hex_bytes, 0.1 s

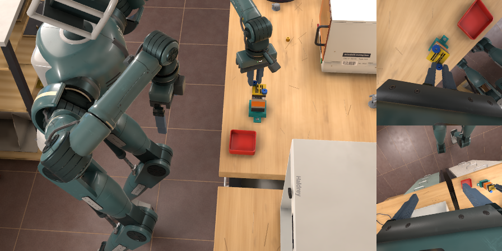R -95 1076 874, 0 100 0, 20 0 98, 110. L 146 1321 1178, 0 100 0, -95 0 -31, 16. Base. Camera 1448, -3 79 61, 100 4 0

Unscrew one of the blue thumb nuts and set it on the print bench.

800800800800800800000800800800800804557E69800800800
